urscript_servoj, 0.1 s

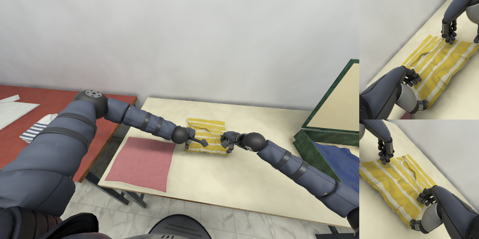R joints 41 47 -59 110 34 -63 41, 533 -173 41, 2 0 -100, 96 29 2, 51, tips 15 14 124, 21 80 125, 4 80 125, -13 80 122, -28 83 109. L joints 88 23 -118 106 35 -58 95, 521 25 41, 2 -1 -100, -97 24 -2, 51, tips 15 -14 124, 21 -80 125, 3 -80 125, -13 -81 122, -28 -83 109. Torso joints 700. Base. Head 10 45. Camera 130 14 614, 70 12 -71, 17 -99 0
servoj([0.7190, 0.8264, -1.0272, 1.9208, 0.5990, -1.0958, 0.7209]) # right
rq_move(119) # right
set_thumb([0.015, 0.014, 0.124]) # right
set_index([0.021, 0.080, 0.125]) # right
set_middle([0.004, 0.080, 0.125]) # right
set_ring([-0.013, 0.080, 0.122]) # right
set_little([-0.028, 0.083, 0.109]) # right
servoj([1.5283, 0.4035, -2.0586, 1.8459, 0.6160, -1.0150, 1.6518]) # left
rq_move(119) # left
set_thumb([0.015, -0.014, 0.124]) # left
set_index([0.021, -0.080, 0.125]) # left
set_middle([0.003, -0.080, 0.125]) # left
set_ring([-0.013, -0.081, 0.122]) # left
set_little([-0.028, -0.083, 0.109]) # left
set_torso([0.700])
set_base([0.000, 0.000, 0.0000])
set_head([0.1730, 0.7859])

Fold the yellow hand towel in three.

servoj([0.7113, 0.8267, -1.0285, 1.9200, 0.5914, -1.0892, 0.7235]) # right
rq_move(118) # right
set_index([0.021, 0.079, 0.125]) # right
servoj([1.5207, 0.4033, -2.0596, 1.8417, 0.6066, -1.0137, 1.6547]) # left
set_index([0.021, -0.081, 0.125]) # left
set_middle([0.004, -0.079, 0.125]) # left
set_ring([-0.013, -0.080, 0.122]) # left
